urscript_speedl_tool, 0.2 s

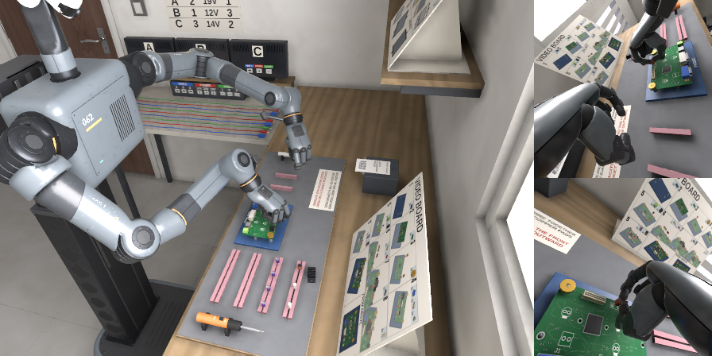R -27 800 822, 0 100 0, 86 0 -51, 0, tips 17 36 107, 25 56 109, 6 45 64, -13 42 57. L 51 740 1024, 0 100 0, -32 0 95, 16, tips 17 -23 108, 26 -69 109, 6 -44 75, -13 -40 66. Base. Camera 1653, -4 61 79, 100 6 0

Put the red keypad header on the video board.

speedl(in_tool([0.000, 0.000, 0.016, -0.26, 0.05, 0.13]), a=5) # right
rq_move(255) # right
set_thumb([0.000, 0.000, 0.000]) # right
set_index([0.000, 0.000, 0.000]) # right
set_middle([0.000, 0.000, 0.000]) # right
set_ring([0.000, 0.000, 0.000]) # right
speedl(in_tool([0.000, 0.000, 0.000, 0.00, 0.00, 0.00]), a=5) # left
rq_move(212) # left
set_thumb([0.000, 0.000, 0.000]) # left
set_index([0.000, 0.000, 0.000]) # left
set_middle([0.000, 0.000, 0.000]) # left
set_ring([0.000, 0.000, 0.000]) # left
set_base([0.000, 0.000, 0.00])
